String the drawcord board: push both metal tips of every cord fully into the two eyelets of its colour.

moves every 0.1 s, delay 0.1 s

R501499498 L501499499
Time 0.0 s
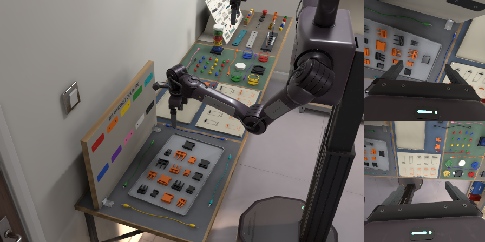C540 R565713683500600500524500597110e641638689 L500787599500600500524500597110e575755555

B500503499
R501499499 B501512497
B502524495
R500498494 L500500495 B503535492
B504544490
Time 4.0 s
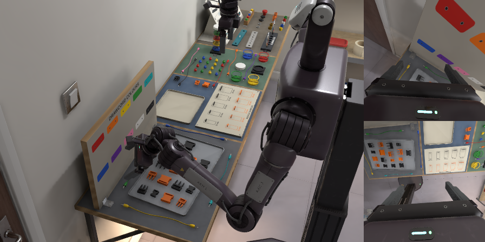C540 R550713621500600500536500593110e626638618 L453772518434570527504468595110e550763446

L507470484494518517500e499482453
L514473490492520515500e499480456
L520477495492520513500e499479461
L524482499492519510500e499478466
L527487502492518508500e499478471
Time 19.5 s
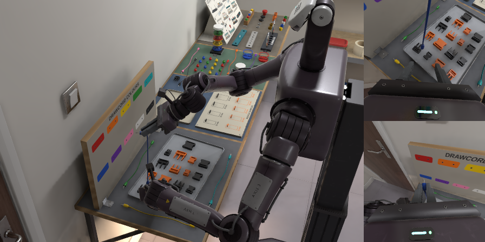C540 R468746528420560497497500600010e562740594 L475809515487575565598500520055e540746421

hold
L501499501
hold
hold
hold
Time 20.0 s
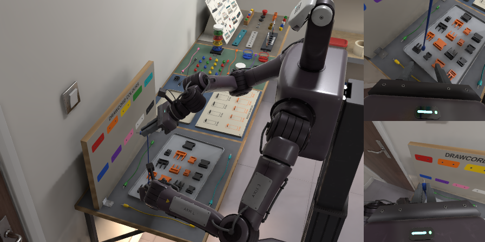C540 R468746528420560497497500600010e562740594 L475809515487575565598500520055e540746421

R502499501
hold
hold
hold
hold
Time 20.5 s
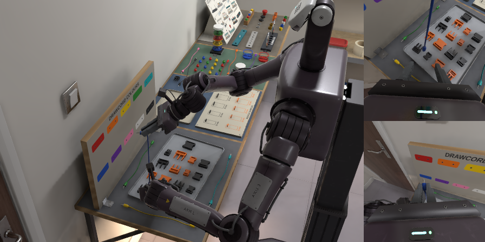C540 R469746528420560497497500600010e562740594 L475809515487575565598500520055e540746421

hold
hold
hold
hold
L500499505500500500470
L499499510
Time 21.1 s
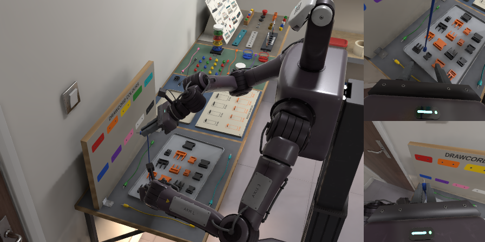C540 R469746528420560497497500600010e562740594 L475809515487575565598500520055e540746422

L498500516
L496501521
L496502522500499501500
L497502520
L498503517
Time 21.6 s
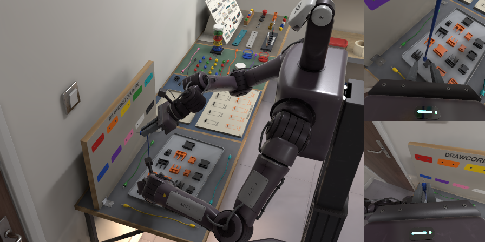C540 R468746528420560497497500600010e562740594 L473810525486575565598500521025e536749430

L498502514
L499501509
L500500506500500500474
L500500503
hold
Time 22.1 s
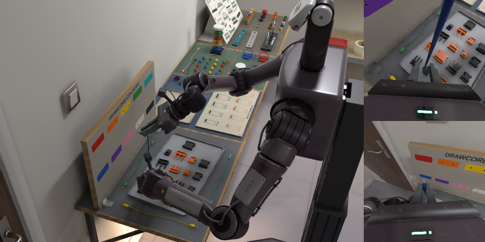C540 R469746528420560497497500600010e562740594 L472812530486575565598500521025e535750434

L502499501
hold
hold
R501500501 L501499500500501501500
R500502501499501500500 L498498496500503503500
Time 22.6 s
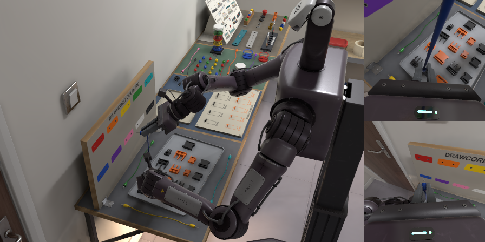C540 R469746528420560497497500600010e562740594 L472812531486575565598500520010e535750434

R498506501497501501500 L493496490501506506500
R495512499494502501500 L487493482502511511500
R493516499491504501500 L482492476503516516500
R492519499490504500500 L480491472503518519500
R491521500489504500500 L479490470503518520500
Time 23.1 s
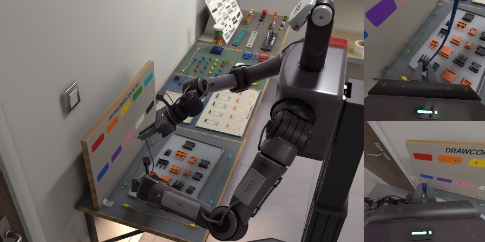C540 R465753527419559495502511599010e562738598 L465809522486570570598519501010e533745427

R491521500489505501500 L478489470503517521500
R492520500489505501500 L478489471503517522500
R492521500488504500500 L479489472502516522500
R491523500488504500500e502502499 L481490475502516522500
R489525500487505500500e501503496 L484490483502516523500
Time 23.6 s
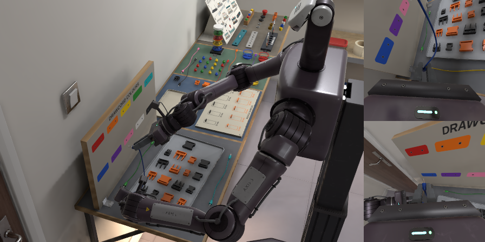C540 R459765527418557490510532594010e564739600 L452804506484559579578557474010e528737423

R488526500486505500500 L486489490502515524500
R488529499485505499500 L488490494502513524500
R488529499484505499500 L489489497502513524500
R488529498484505499500 L490489498502513525500
R487529499485506498500e500509482 L489489498502512525500
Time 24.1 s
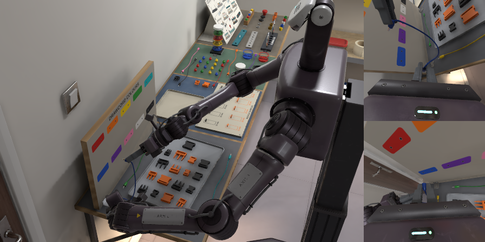C540 R452781526418554482520557580010e566745594 L443798501483547587536585461010e524733424

R486525500487505498500e496505481 L489489498502511525500
R484519502489503499500e495502482 L490489499502511525500
R483512505493502499500e492497484 L491490499502510525500
R483505507 L492490499502508523500
R487500506499500500500 L494492499501506517500
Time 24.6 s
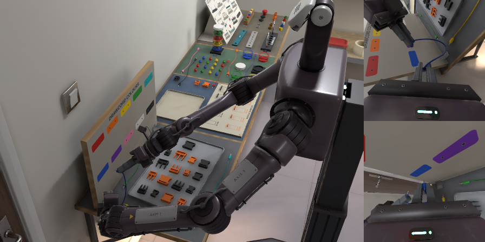C540 R442792528417552478526570566010e563745586 L437794500482534592485592463010e520731428

R492498505 L497495499500504511500
R497498503 L500496500500501506500
hold
L503499500500500500500
hold
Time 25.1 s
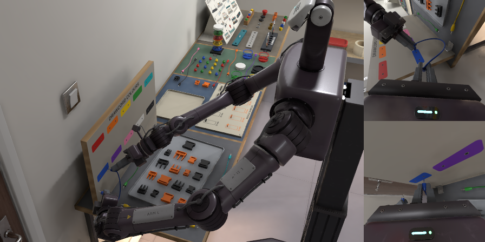C540 R438793529417552477526571566010e562744585 L435792499482530593470589465010e519730428

hold
R501499501
L502498501
hold
L503497501
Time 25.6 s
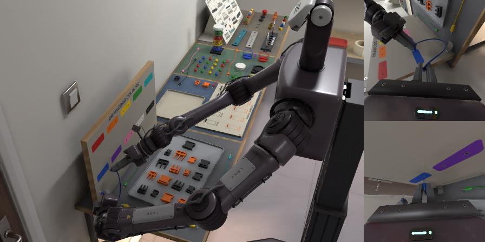C540 R438793529418552477526571566010e562744585 L435792500482530594470589465010e519730429

hold
hold
hold
R501499501500501499500
R499499503499502498500
R498499503499502498500
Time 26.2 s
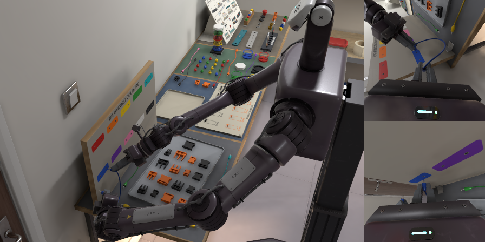C540 R438793530418553478528571565010e561744584 L435792500482530594470589465010e519730428

R498499502
R499498502
R500498502
R500498502
R499498502
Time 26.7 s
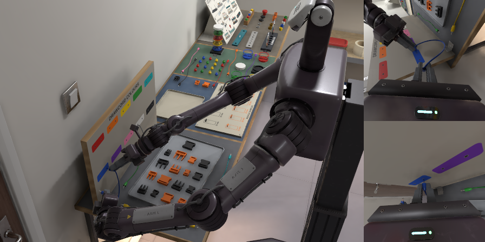C540 R437793530418554479530571564010e560743583 L435792500482530594470589465010e519730428

R499499502
R499499502
R499499502
R499499502
hold
